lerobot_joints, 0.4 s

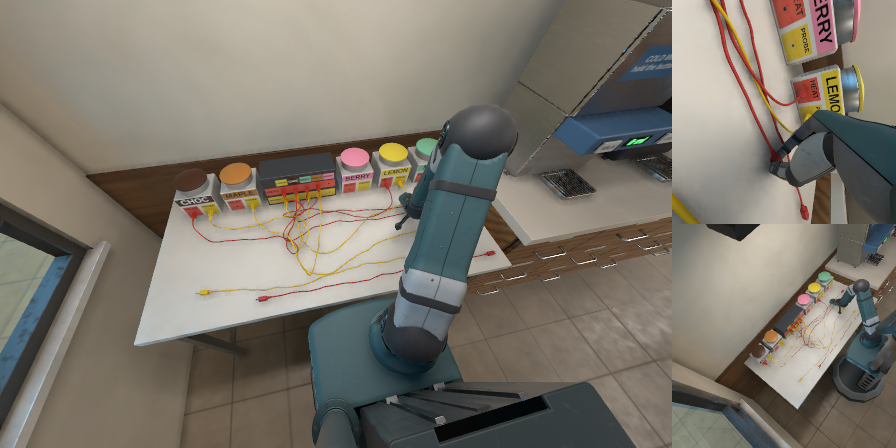R joints 29 36 127 -29 -45, 504 -262 15, 4 -51 -86, 100 9 0, 0, tips 15 36 124, 16 59 126, 7 44 68. Torso joints 612. Base. Head -12 55. Camera 10 158 733, 56 -12 -82, -21 -98 0
{"j1.pos": 29.1, "j2.pos": 35.6, "j3.pos": 126.9, "j4.pos": -28.9, "j5.pos": -44.7, "grip.pos": 0, "thumb_x.pos": 15.4, "thumb_y.pos": 36.1, "thumb_z.pos": 123.7, "index_x.pos": 15.9, "index_y.pos": 58.6, "index_z.pos": 125.9, "middle_x.pos": 6.7, "middle_y.pos": 44.4, "middle_z.pos": 67.5, "t1.pos": 611.7, "forward.pos": 0.0, "left.pos": 0.0, "turn_left.pos": 0.0, "pan.pos": -12.1, "tilt.pos": 54.9}

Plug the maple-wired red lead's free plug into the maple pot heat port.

{"j1.pos": 28.8, "j2.pos": 32.0, "j3.pos": 127.8, "j4.pos": -25.7, "j5.pos": -44.8, "grip.pos": 0, "thumb_x.pos": 18.1, "thumb_y.pos": 59.6, "thumb_z.pos": 113.5, "index_x.pos": 20.6, "index_y.pos": 32.3, "index_z.pos": 113.8, "middle_x.pos": 6.7, "middle_y.pos": 44.4, "middle_z.pos": 63.6, "t1.pos": 611.6, "forward.pos": 0.1, "left.pos": 0.0, "turn_left.pos": 0.0, "pan.pos": -11.9, "tilt.pos": 54.9}
